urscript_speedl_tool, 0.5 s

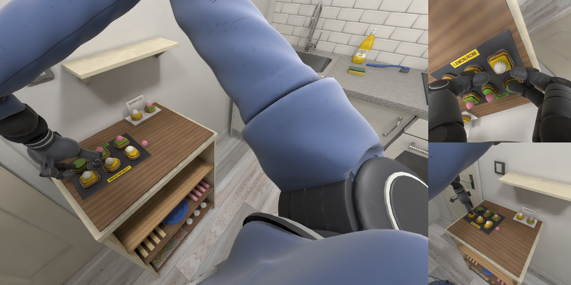R -450 483 347, -7 98 20, -95 -1 -30, 36, tips 0 -31 159, 15 28 160, -15 27 159. Base. Camera 564, 0 71 70, 100 0 0

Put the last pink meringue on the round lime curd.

speedl(in_tool([-0.098, -0.136, 0.014, 0.08, 0.25, 0.49]), a=5)
rq_move(191)
set_thumb([0.000, 0.000, 0.000])
set_index([0.000, 0.000, 0.000])
set_middle([0.000, 0.000, 0.000])
set_base([0.000, 0.000, 0.000])
